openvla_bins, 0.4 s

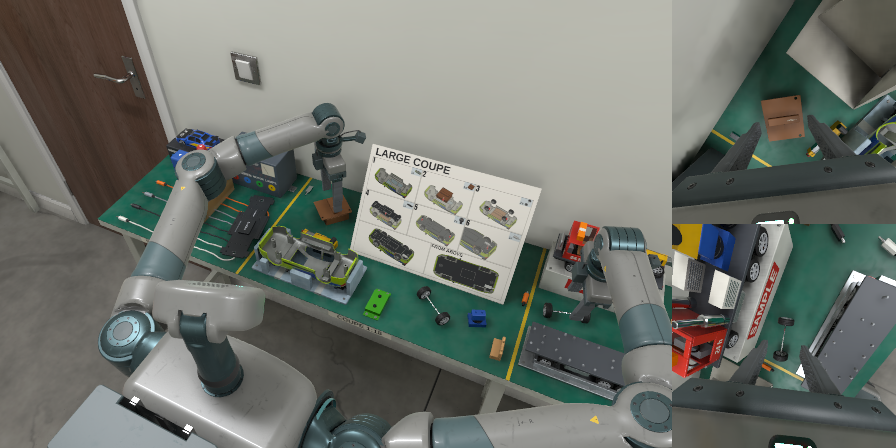R 546 177 1182, 7 53 85, -18 84 -51, 60. L -11 -78 1481, 4 69 72, 33 67 -66, 87. Base. Camera 1880, -4 -69 -72

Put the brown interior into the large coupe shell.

128 128 128 128 128 128 119 129 136 136 128 128 128 172 128 128 128
